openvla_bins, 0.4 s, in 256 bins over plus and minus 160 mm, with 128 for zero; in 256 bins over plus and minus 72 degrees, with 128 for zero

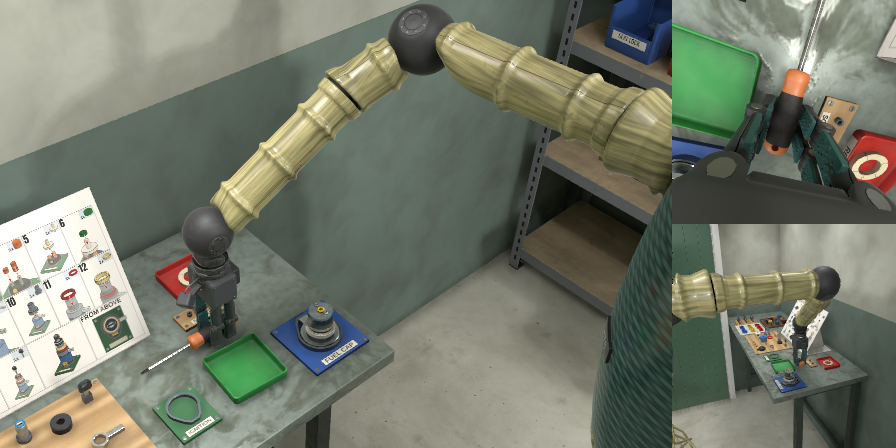R -223 189 1578, -3 76 65, -64 -51 57, 33. Camera 1201, 4 -76 -64

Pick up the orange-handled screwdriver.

140 69 103 155 128 97 66
